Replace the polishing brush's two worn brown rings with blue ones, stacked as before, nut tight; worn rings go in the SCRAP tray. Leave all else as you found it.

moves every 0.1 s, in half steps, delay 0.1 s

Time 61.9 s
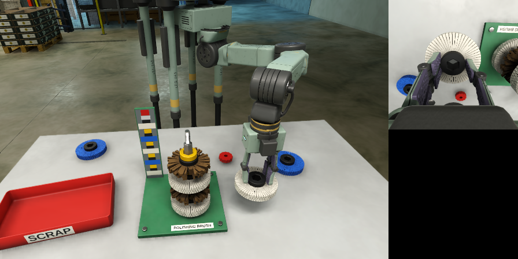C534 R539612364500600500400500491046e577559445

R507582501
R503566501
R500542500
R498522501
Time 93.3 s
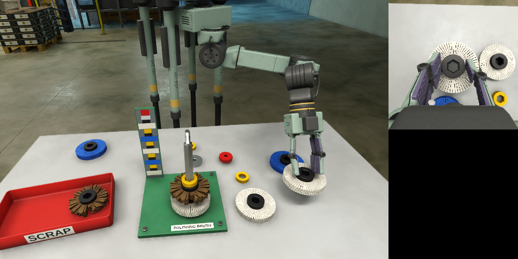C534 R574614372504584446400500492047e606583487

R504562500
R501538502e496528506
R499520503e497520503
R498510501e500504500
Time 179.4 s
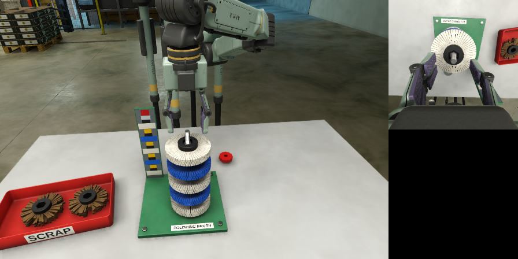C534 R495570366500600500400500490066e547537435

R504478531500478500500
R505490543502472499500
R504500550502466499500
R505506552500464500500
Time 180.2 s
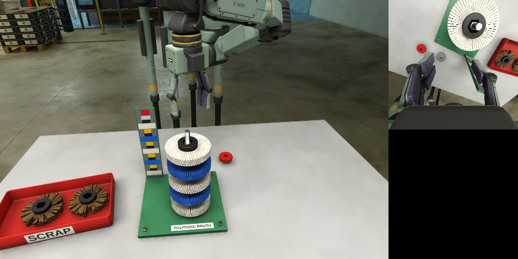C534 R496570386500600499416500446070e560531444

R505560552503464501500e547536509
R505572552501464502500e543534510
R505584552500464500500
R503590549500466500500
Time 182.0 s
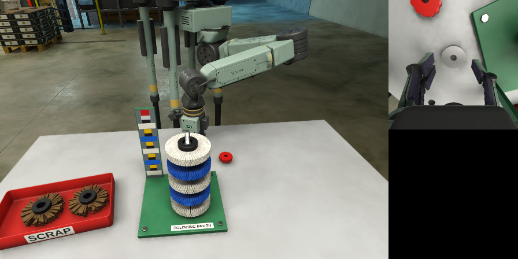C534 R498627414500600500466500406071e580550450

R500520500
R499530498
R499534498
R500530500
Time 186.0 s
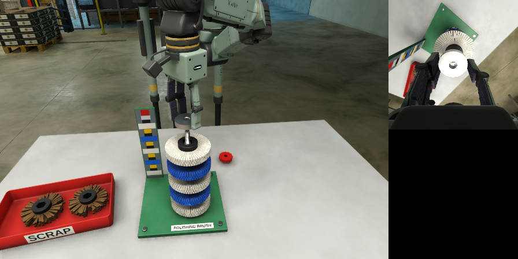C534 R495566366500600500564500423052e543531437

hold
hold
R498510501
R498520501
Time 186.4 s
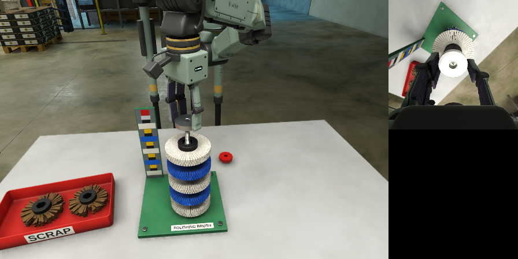C534 R495567365500600500564500423052e543532437

R500526500
R500526500
R500530500
R500534500
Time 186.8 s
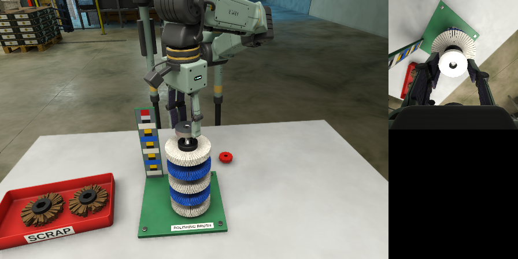C534 R495572365500600500564500423052e545533436

R500528500
R500516500
R500508500
R500506500500500500517
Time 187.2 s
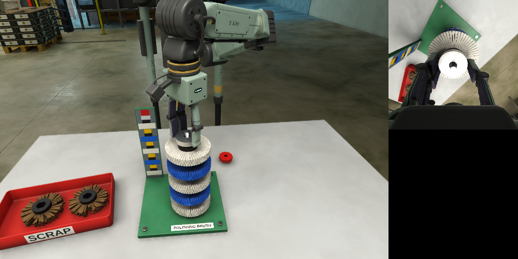C534 R495577365500600500564500423052e547536436

R500504500
R500502500
hold
hold
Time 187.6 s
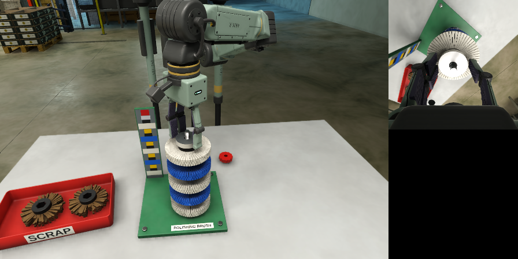C534 R495578365500600500564500423064e548536436

hold
hold
hold
R500488500
R500472500
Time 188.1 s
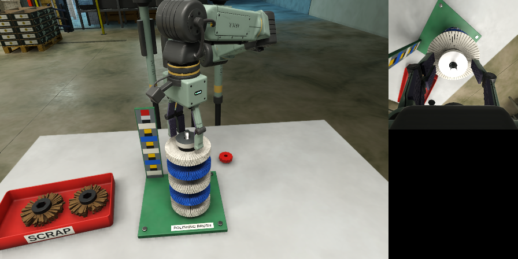C534 R495578365500600500564500423069e548536436

R501452502500498500500
R502442506500496500493
R510456518499490498500
R519476529500480500500
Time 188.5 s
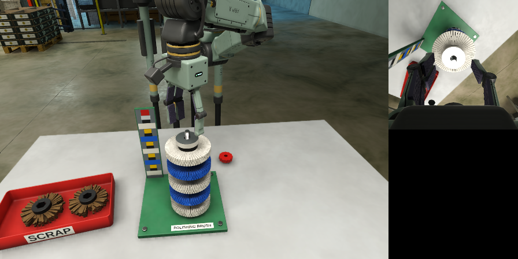C534 R495568366500600500566500425068e545533437

R529494542500472500500
R534508551500468500500
R534520555500464500500e569506530
R536530554503462501500e570518527
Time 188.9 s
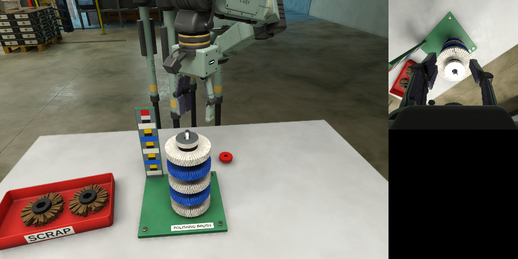C534 R501568376500600499581499441062e555529443

R536544554503464501500e568514532
R537556556502464499500e568524532
R535566557500464500500e568542528
R536576554501462502500e565540531
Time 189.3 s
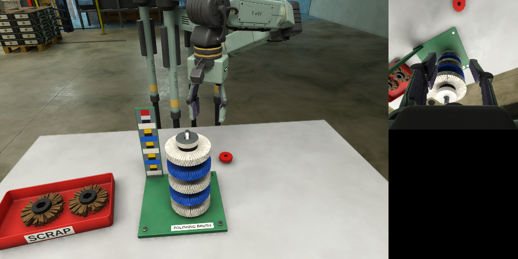C534 R509578388501600499594499465062e570532450

R537584556503462501500e558530536
R534582555502464499500
R537588556502464499500
R535584553501464502500
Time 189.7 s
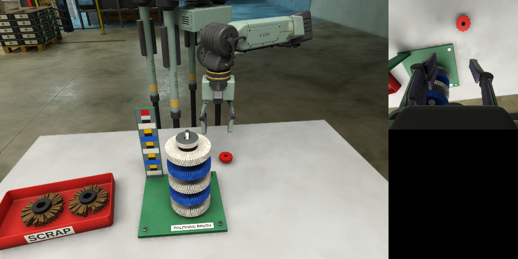C534 R516596401501600500600499493062e584539458

R533584553501464502500
R533586553500466500500
R529582542500472500500
R519578531502480499500
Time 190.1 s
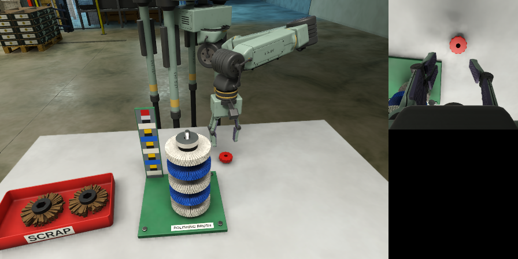C534 R524615412500600500598500519062e593544468

R511558515502490499500
R504536505
R501516502
hold
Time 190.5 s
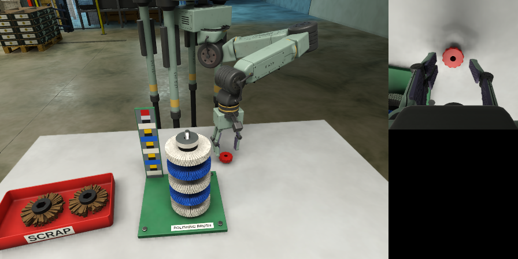C534 R526626415500600500597500526062e596549470

hold
hold
R500508500
R500520500
R500532500
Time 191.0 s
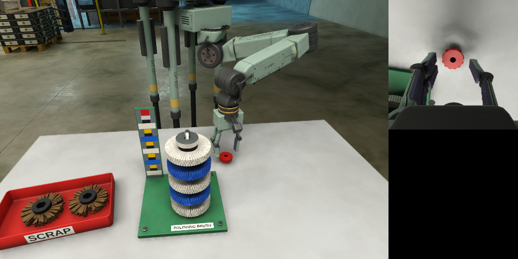C534 R526628415500600500597500526062e596549470

R500536500
R499528498
R500518500498500501460
R500508500498500501460
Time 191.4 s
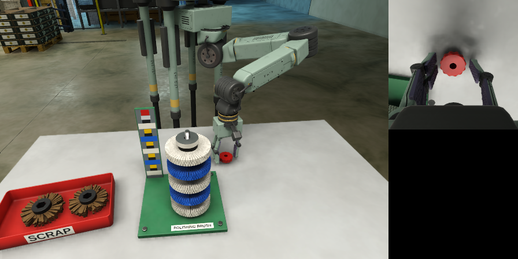C534 R525634415500600500597500526062e596553468

R500504500500500500460
R500502500500500500460
R500502500500500500460
R500502500500500500490
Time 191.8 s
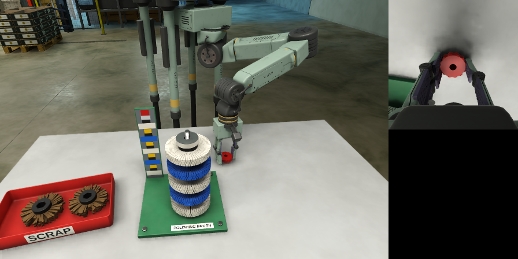C534 R526635415500600500597500526042e596553468

R500502500500500500490
R500502500500500500490
hold
hold
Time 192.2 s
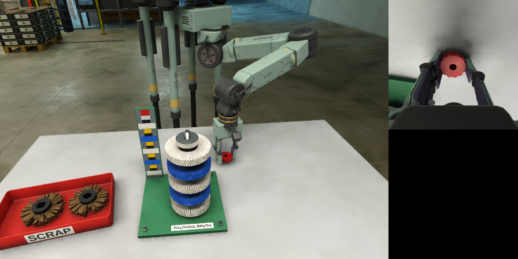C534 R526635415500600500597500526041e596553468

hold
R500488500
R500470500e503492507
R497444499500498500500
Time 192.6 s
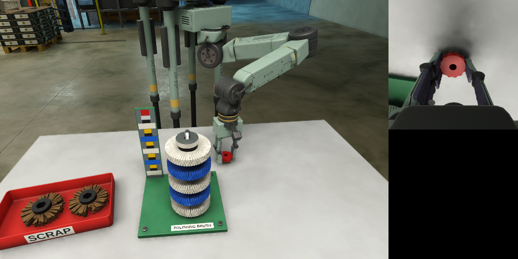C534 R526633415500600500597500526041e596553468

R497422497
R496406491500496500500
R492398486500492500500
R487392479502486499500e483472490
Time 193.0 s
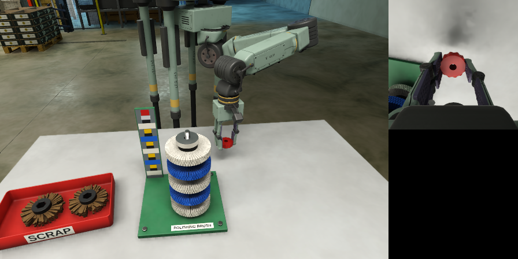C534 R525615414500600499596500528041e595546471

R483396475502484499500e482490477
R481398469501482502500e472476475
R478398462500478500500e461456475
R471404458500474500500e456468462
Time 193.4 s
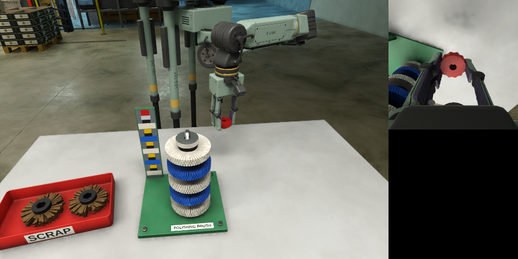C534 R521592408500600500592500540041e591540467

R466406449500470500500e449480452
R465422443500466500500e441474453
R462434440500462500500
R461448438499462498500
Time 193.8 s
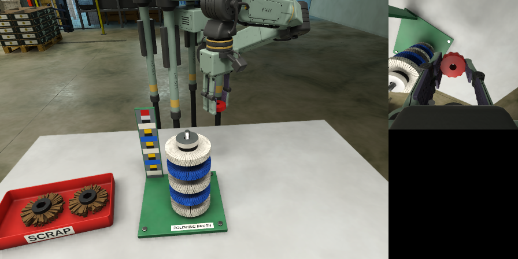C534 R514573396499600500579500561041e580533458

R460462436499462498500
R460476436498462501500
R460484436498462501500
R460494436497462499500
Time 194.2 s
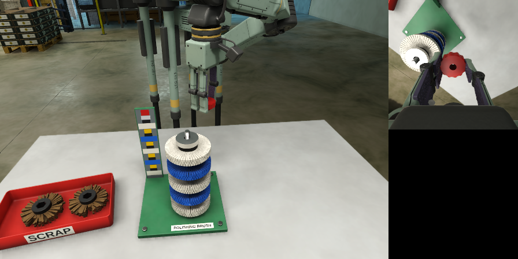C534 R505565383500600501558499581041e565527449

R461502438497464499500
R465506441497466499500
R469508446498468501500
R477508460498476501500
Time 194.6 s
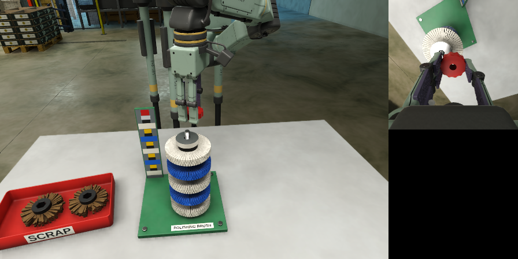C534 R497565370500600501535499594041e550528441

R486506476497486499500
hold
R498502496500498500500
hold
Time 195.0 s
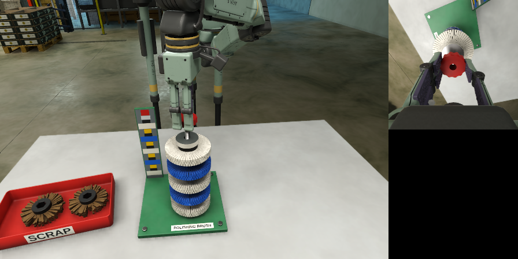C534 R495566365500600500526500597041e543529438

hold
R500508500
R501514502
R500516500
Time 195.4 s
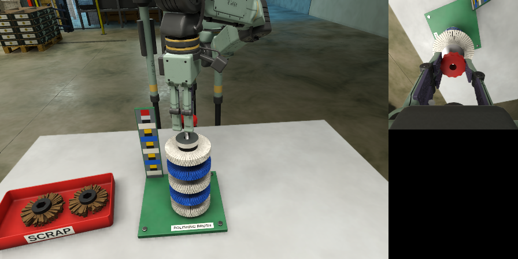C534 R495567365500600500526500597041e543530438

R500514500
R500516500
R500516500
R500514500
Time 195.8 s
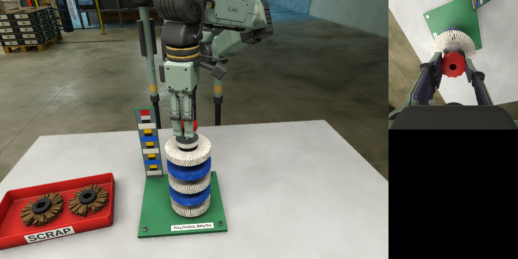C534 R495571365500600500526500597041e544531438

R500510500
R500506500
hold
hold
R500502500500518500500
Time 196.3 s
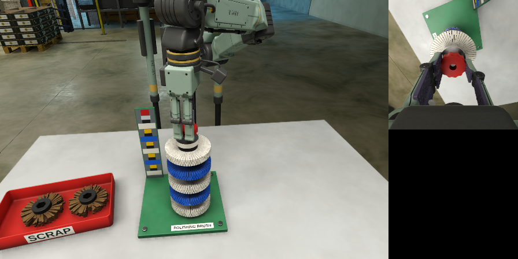C534 R495572365500600500526500597041e545532437

R500502500500540500500
R500502500500568500500
R500502500500592500500
R500502500500602500500
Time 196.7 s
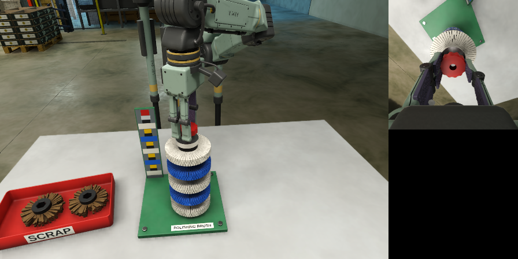C534 R495572365500600500552500585041e545533437

R500502500500604500500
R500502500500604500500
R500502500500604500500
R498502501500602500500
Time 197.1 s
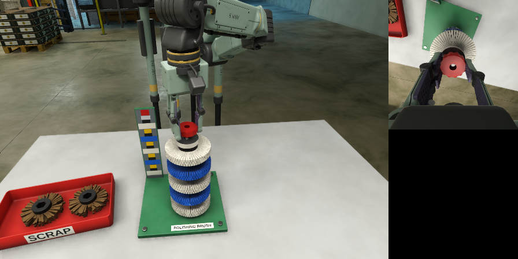C534 R495572365500600500597500523041e546535436

R498502501500604500500
R498502501500606500500
R498502501500604500500
R498502501500606500500
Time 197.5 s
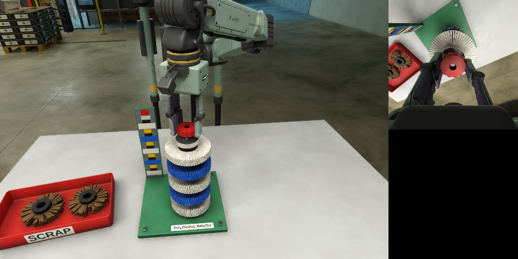C534 R495573365500600500586500449041e546538435

R498502501500604500500
R499502503500604500500
R499502503500604500500
R499502503500604500500
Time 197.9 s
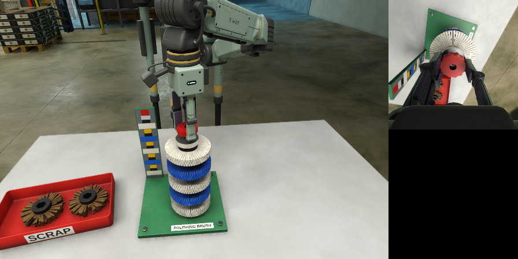C534 R495573365500600500524500403041e546540434

R499502503500604500500
R501502502500606500500
R501502502500606500500
R501502502500606500500
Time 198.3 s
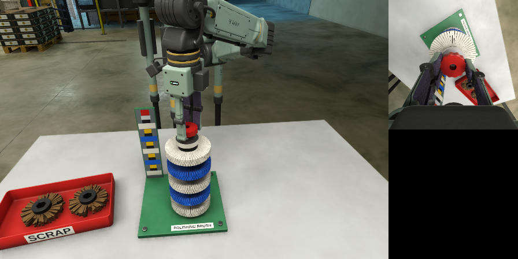C534 R495573365500600500449500414041e546542433

R501502502500602500500
R501500502500602500500
R501500502500606500500e504492505
R501500502500606500500
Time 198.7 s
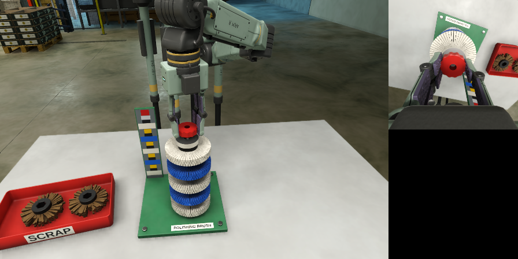C534 R495573365500600500403500475041e546543433

R501500502500596500500
R500500500500560500500
R500500500500522500500
hold
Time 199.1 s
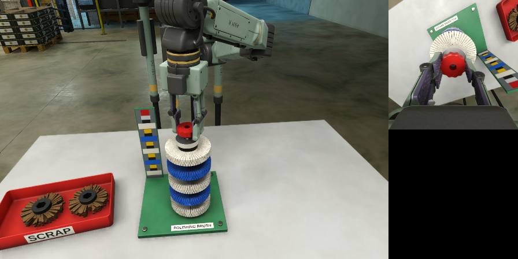C534 R495573365500600500408500539041e546542433

hold
R500500500500482500511
R500500500500460500500
R500500500500432500500
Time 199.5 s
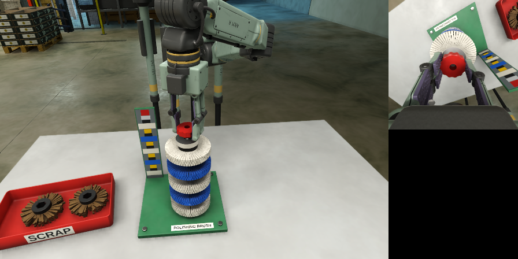C534 R495573365500600500407500536043e546542433

R500500500500410500500
R500500500500400500500
R500500500500398500500
R500500500500398500500
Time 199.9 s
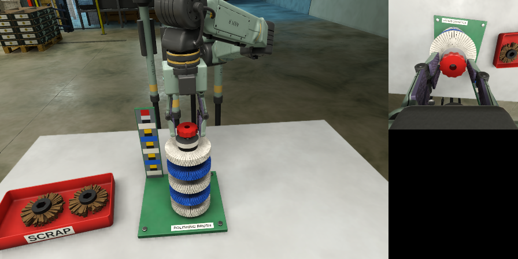C534 R495573365500600500403500475052e546541433

R501500502500396500500
R500500500500396500500
R502500499500398500500
R500500500500396500500
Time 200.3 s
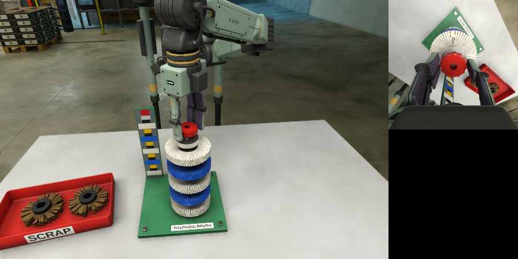C534 R495573365500600500448500415052e546539434

R500500500500396500500
R500500500500396500500
R500500500500398500500
R500498500500396500500
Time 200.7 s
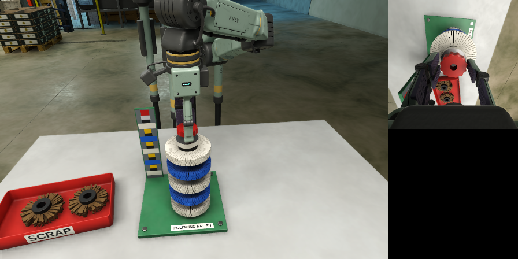C534 R495573365500600500522500402052e546537435

R500500500500396500500
R500500500500396500500
R500500500500396500500
R500500500498398501500
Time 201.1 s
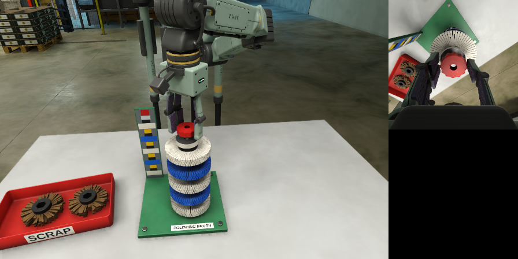C534 R495573365500600500585500447052e546534436

R502500499500398500500
R500500500500398500500
R498500501500396500500
R500500500500396500500e501498502
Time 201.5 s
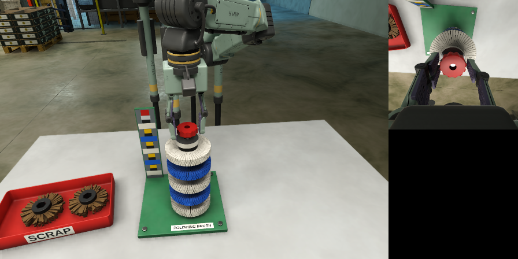C534 R495573365500600500598500522052e545531437

R500500500500398500500
R500500500500398500500
R500500500500398500500e501506497
R500498500500400500500
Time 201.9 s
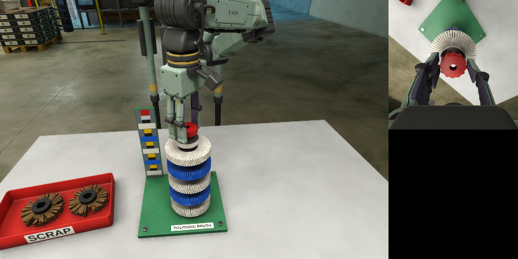C534 R495573365500600500554500584052e545530438

R502502499500396500500
R500500500500394500500
R498498501500406500460
R500500500500456500460
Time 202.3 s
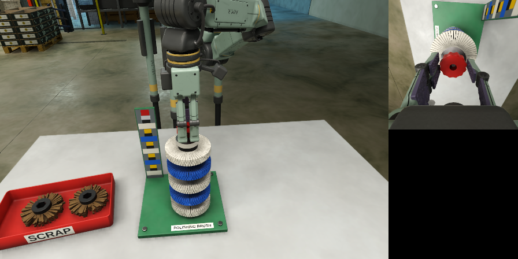C534 R495573365500600500480500598052e545529438

R502500499500516500460
R500500500500566500460
R500500500500596500460
R500500500500608500490
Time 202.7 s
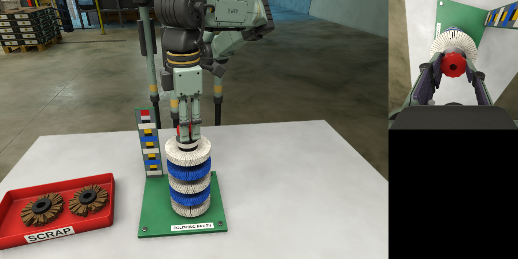C534 R495573365500600500483500598042e545529438

R500500500500610500490
R500500500500610500490
R500500500500612500500
R500500500500610500500
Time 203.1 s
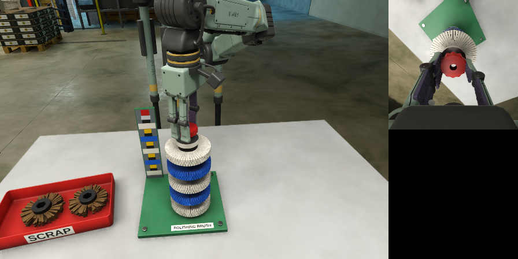C534 R495573365500600500560500580041e546533437

R500500500500612500500
R500500500500610500500
R500500500500610500500
R500500500500610500500
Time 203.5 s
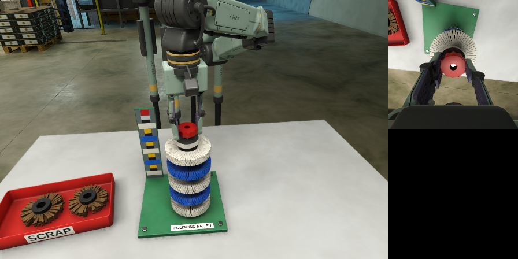C534 R495573365500600500600500508041e546536436

R500500500500612500500
R500500500500612500500
R500500500500610500500
R500500500500612500500
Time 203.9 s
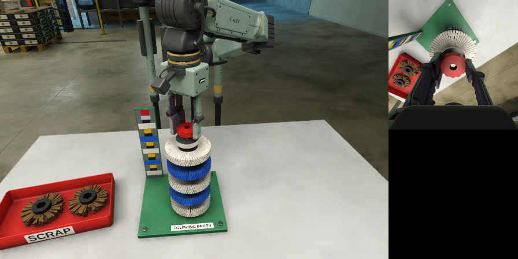C534 R495573365500600500574500432041e547538435

R500500500500612500500
R500500500500612500500
R500500500500610500500
R500500500499610498500
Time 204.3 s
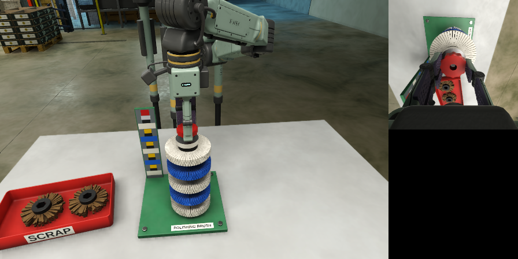C534 R495573365500600500498500400041e546541434

R500500500500610500500
R500500500500612500500
R500500500498612501500
R500500500500610500500
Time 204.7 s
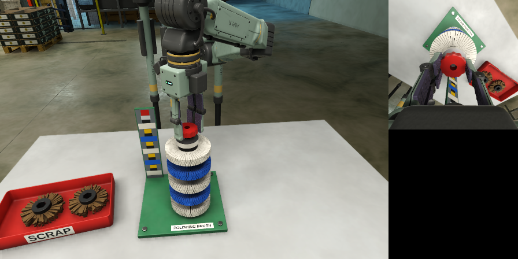C534 R495573365500600500425500434041e546542433

R500500500500610500500e502494504
R500500500498612501500
R500500500500604500500
R500500500500564500500
